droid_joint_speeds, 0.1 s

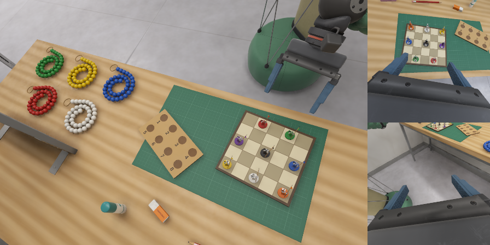R joints 42 27 -24 118 -83 89 -37, 654 -39 144, -12 85 -52, 98 20 9, 110. L joints -19 70 36 128 -134 88 52, 598 663 123, 58 38 -72, 54 -84 -1, 100. Torso joints 521. Camera 847 858 607, 2 -45 -89, -92 34 -19

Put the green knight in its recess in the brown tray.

[0.00, 0.00, 0.00, 0.01, 0.00, 0.00, 0.00, 0.00, 0.12, 0.31, -0.34, -0.21, 0.11, -0.22, 0.35, 0.09, 0.001]
